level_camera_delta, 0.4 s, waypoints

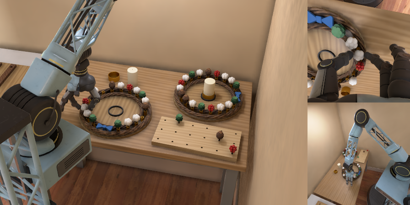R -293 1199 1426, 0 100 0, -99 0 12, 31, tips 0 -28 175, 30 96 176, 0 26 178, -30 94 177. Base. Camera 1271, 1 64 77, 100 -1 0

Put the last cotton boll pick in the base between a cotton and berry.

R502498500500499500506t500497500i500500500m500503500r500500500 B500500500
